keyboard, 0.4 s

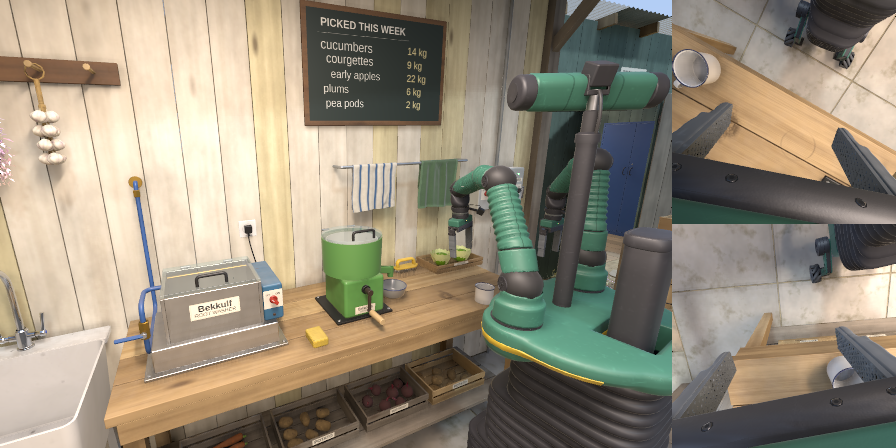R 914 493 1396, 0 100 0, -84 0 -54, 110. L 515 463 1344, 10 99 3, -76 9 -65, 110. Base. Camera 1643, 0 25 97, 100 2 0

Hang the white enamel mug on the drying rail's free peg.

L> d16 f32 w23 i1 q14 l9
